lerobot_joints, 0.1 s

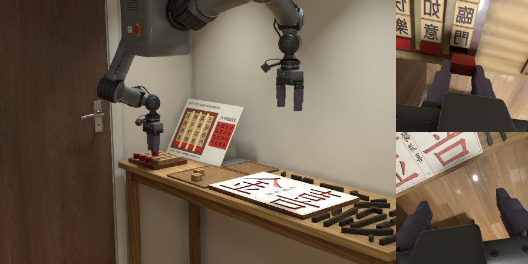R joints -32 107 16 130 -68 0 137, 324 -398 381, 0 0 -100, 0 -100 0, 94. L joints -32 -9 48 109 -66 -70 33, 120 408 97, -1 -1 -100, 25 -97 0, 32. Torso joints 718. Base. Camera -797 -2146 692, 40 90 -19, 91 -41 -2
{"right_j1.pos": -32.1, "right_j2.pos": 106.7, "right_j3.pos": 16.2, "right_j4.pos": 129.8, "right_j5.pos": -68.0, "right_j6.pos": 0.3, "right_j7.pos": 136.9, "right_grip.pos": 100, "left_j1.pos": -31.9, "left_j2.pos": -8.8, "left_j3.pos": 48.3, "left_j4.pos": 109.4, "left_j5.pos": -66.1, "left_j6.pos": -70.3, "left_j7.pos": 32.7, "left_grip.pos": 34, "t1.pos": 718.0, "forward.pos": 0.0, "left.pos": 0.0, "turn_left.pos": 0.0}

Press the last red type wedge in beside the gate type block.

{"right_j1.pos": -32.1, "right_j2.pos": 106.7, "right_j3.pos": 16.2, "right_j4.pos": 129.8, "right_j5.pos": -68.1, "right_j6.pos": 0.3, "right_j7.pos": 136.9, "right_grip.pos": 100, "left_j1.pos": -35.2, "left_j2.pos": -5.6, "left_j3.pos": 43.0, "left_j4.pos": 105.7, "left_j5.pos": -55.2, "left_j6.pos": -65.9, "left_j7.pos": 27.5, "left_grip.pos": 0, "t1.pos": 717.8, "forward.pos": 0.0, "left.pos": 0.0, "turn_left.pos": 0.0}
